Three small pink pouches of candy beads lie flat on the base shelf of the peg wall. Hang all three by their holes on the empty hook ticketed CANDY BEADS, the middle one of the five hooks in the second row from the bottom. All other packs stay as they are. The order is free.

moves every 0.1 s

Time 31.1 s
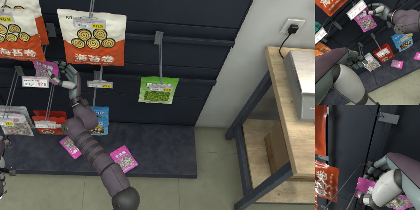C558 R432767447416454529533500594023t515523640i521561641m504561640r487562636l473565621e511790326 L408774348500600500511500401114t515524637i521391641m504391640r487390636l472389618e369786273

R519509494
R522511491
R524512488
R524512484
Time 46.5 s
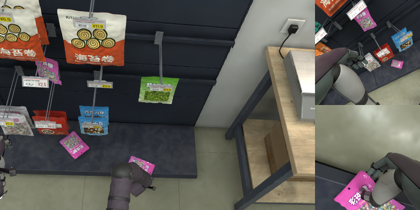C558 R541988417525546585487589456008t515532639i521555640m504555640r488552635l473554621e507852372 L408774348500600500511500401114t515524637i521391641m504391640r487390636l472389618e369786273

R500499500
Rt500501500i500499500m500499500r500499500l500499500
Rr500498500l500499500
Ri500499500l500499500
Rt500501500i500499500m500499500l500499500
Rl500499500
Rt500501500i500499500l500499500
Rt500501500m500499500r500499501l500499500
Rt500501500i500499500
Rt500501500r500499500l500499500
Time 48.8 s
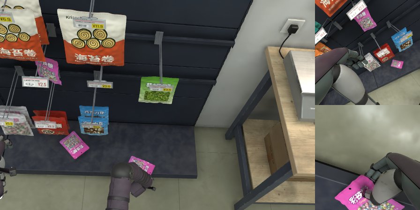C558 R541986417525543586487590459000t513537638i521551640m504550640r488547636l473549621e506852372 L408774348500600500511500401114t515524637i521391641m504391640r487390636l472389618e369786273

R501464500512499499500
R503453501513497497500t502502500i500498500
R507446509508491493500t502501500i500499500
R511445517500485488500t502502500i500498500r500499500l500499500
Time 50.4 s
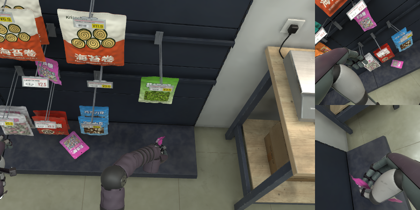C558 R553913439480546587576564484000t516536640i521551641m504548640r487544636l473546621e498809352 L408774348500600500511499401114t515524637i521391641m504391640r487390636l472389618e369786273

R507448513500481481500e492484485
R505447512500481481500
R504446510501481480500
R503445509501481480500
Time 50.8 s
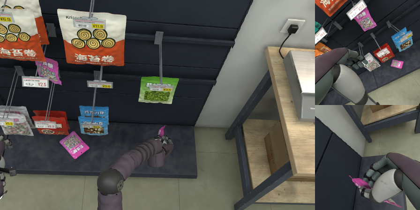C558 R554895443471552580590543504000t516536640i521551641m504548640r487544636l473546621e496803346 L408774348500600499511499401114t515524637i521391641m504391640r487390636l472389618e369786273

R502444508502481481500e509479476
R501443507503480482500e513479474
R498442504505479484500e522477469
R496440501506478486500e529476464
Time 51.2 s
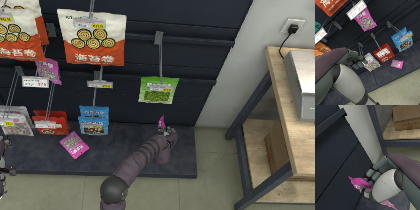C558 R554875445464556574593522529000t516536640i521551641m504548640r487544636l473546621e500795336 L408774348500600499511499401114t515524637i521391641m504391640r487390636l472389618e369786273

R492440497508477489500e537476458
R489441493510476493500e541479455
R485443487513476498500e545483453
R482445482514477502500e543487454
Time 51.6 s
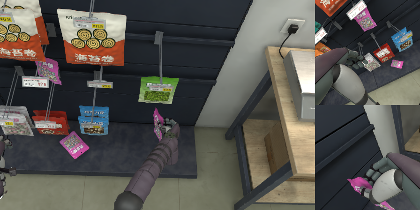C558 R548854442447551568582509557000t516536639i521551641m504548640r487544636l473546621e513787321 L408774348500600499511499401114t515524637i521391641m504391640r487390636l472389618e369786273

R477448477515478506500e540491455
R473450474515478509500
R469452472515479512500
R466453470515480514500
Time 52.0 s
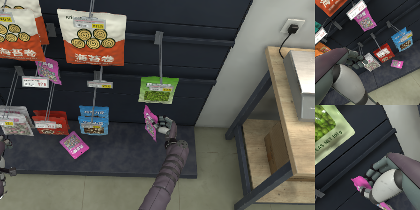C558 R538835432426532559563504577000t517536639i521551641m504548640r487544636l473546621e527785305 L408774348500600499511499401114t515524637i521391641m504391640r487390636l472389618e369786273

R462453470515482515500
R459452472514483515500
R455451476513484515500
R453450481511484515500
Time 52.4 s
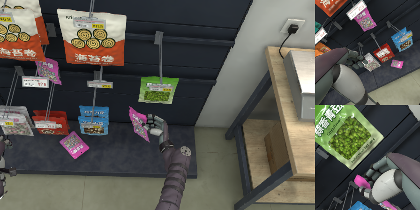C558 R524819423413511548548500588000t517536639i521552641m504548640r487544636l473546621e536786293 L408774348500600499511499401114t515524637i521391641m504391640r487390636l472389618e369786273

R451450486510486514500
R450450490508487513500
R446452493507489512500
R444454496505489511500
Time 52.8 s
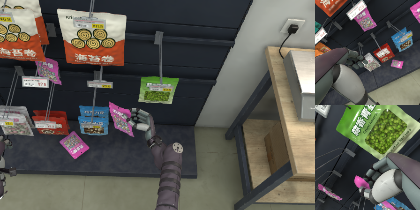C558 R503798418406490531532496595000t517536640i521551641m504548640r487544636l473546621e538787289 L408774348500600500511500401114t515524637i521391641m504391640r487390636l472389618e369786273

R440459500504490510500
R437463504502491508500
R434468507501491507500
R434472508500492506500
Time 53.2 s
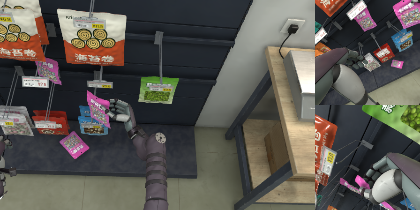C558 R480785419404480520521496598000t516535640i521551641m504548640r487544636l473546621e533785293 L408774348500600500511500401114t515524637i521391641m504391640r487390636l472389618e369786273

R437478508499493506500
R443482508499495505500
R452486507499496504500
R461489506499497503500e478496513
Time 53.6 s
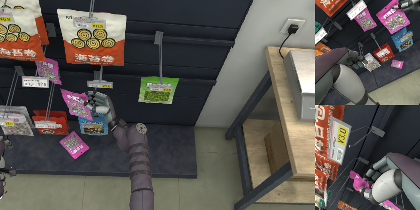C558 R460779421404475513514499599000t516536640i521551641m504548640r487544636l473546621e525783300 L408774348500600500511500401114t515524637i521391641m504391640r487390636l472389618e369786273

R470491504499497502500
R478493502499498502500
R488496501
hold
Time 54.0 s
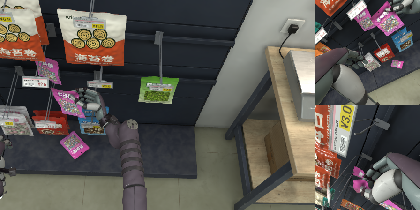C558 R453777422404473511512500599000t516537639i521551641m504548640r487544636l473546621e519782303 L408774348500600500511500401114t515524637i521391641m504391640r487390636l472389618e369786273

hold
hold
hold
hold
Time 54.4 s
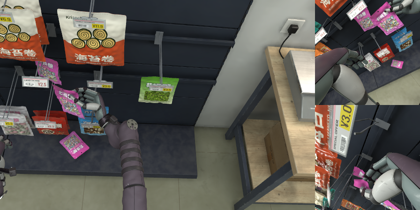C558 R453777422405473512512500599000t515536639i521552641m504548640r487544636l473546621e519782303 L408774348500600500511500401114t515524637i521391641m504391640r487390636l472389618e369786273

hold
hold
hold
hold
